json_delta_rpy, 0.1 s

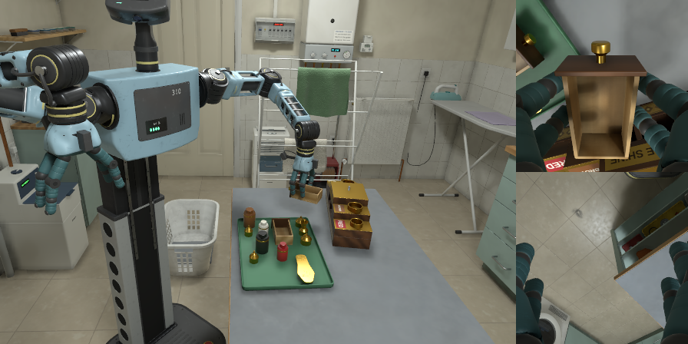R 327 -372 393, 0 0 -100, 0 100 0, 112, tips 19 -66 131, 19 66 131, -19 66 131, -19 -66 131. L 368 388 120, 0 0 -100, -17 99 -1, 52, tips 19 33 130, 19 -35 131, -19 -35 131, -19 34 131. Base. Camera 936 -655 707, -54 74 -41, 80 60 4

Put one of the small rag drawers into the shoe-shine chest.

{"left": {"position": {"x": 1.3, "y": 12.3, "z": -11.1}, "rotation": {"roll": 0.1, "pitch": 0.1, "yaw": 4.1}, "grip": 0.33}}
